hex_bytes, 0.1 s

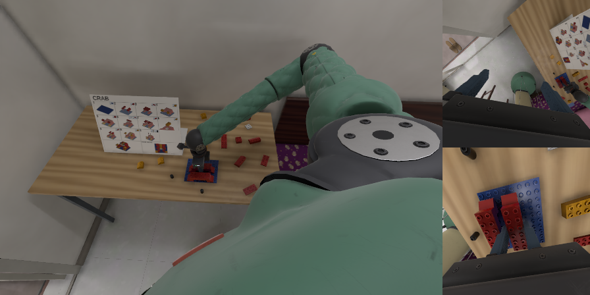R -92 785 444, 0 100 0, 6 0 100, 31. L -674 237 244, 0 100 0, 78 0 63, 110. Head -39 54. Camera 1552, 0 82 58, 100 -1 0

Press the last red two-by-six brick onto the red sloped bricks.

8017F780D8098087FDFE8800800800800800800000800800
